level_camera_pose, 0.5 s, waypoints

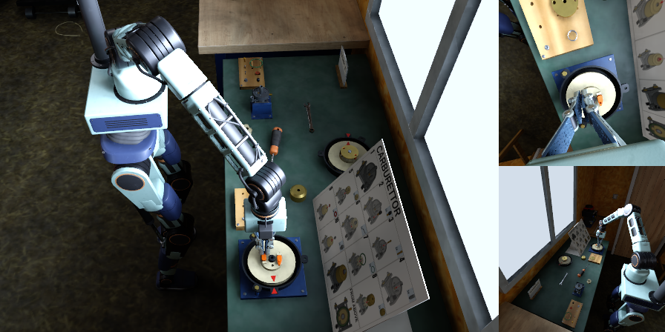R 28 1079 588, 1 100 0, 100 -1 3, 2. Camera 1160, -1 78 62, 100 1 0
R507770397501600500600499503002

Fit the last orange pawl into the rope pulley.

R507770397501600500600499503012
